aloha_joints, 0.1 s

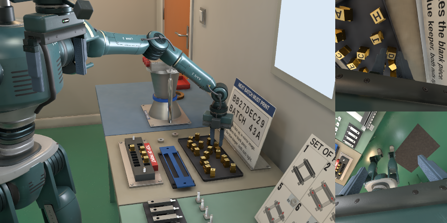R joints 151 41 -119 102 -45 97 -128, 370 -192 520, 0 0 -100, 0 -100 0, 110. L joints 74 66 -117 52 -66 53 78, 405 606 36, 0 -1 -100, 99 14 0, 23. Torso joints 491. Base. Camera 887 -752 749, -42 82 -38, 89 46 0
[1.285, 1.158, -2.047, 0.916, -1.157, 0.932, 1.358, 0.21, 2.637, 0.709, -2.073, 1.781, -0.781, 1.693, -2.227, 1.00, 0.491, 0.000, 0.000, 0.000]

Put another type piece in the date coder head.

[1.261, 1.143, -2.042, 0.895, -1.141, 0.920, 1.345, 0.21, 2.637, 0.710, -2.073, 1.781, -0.781, 1.693, -2.227, 1.00, 0.491, 0.000, 0.000, 0.000]
